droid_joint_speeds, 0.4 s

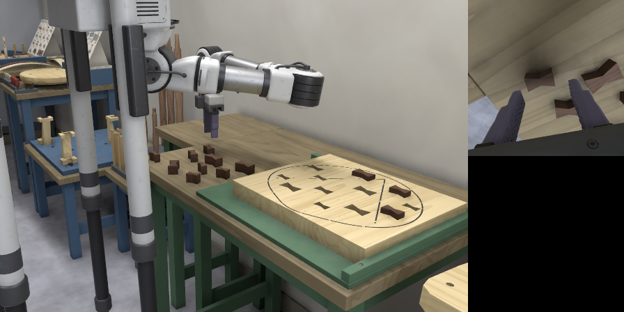R joints 39 82 -90 140 -95 97 115, 506 160 79, -1 -1 -100, -25 -97 1, 54. Torso joints 636. Base. Camera -272 -1023 485, 56 76 -33, 81 -59 0

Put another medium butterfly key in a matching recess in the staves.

[-0.05, -0.05, -0.13, -0.02, -0.13, -0.06, 0.04, 0.51, 0.001, 0.000, 0.000, 0.000]
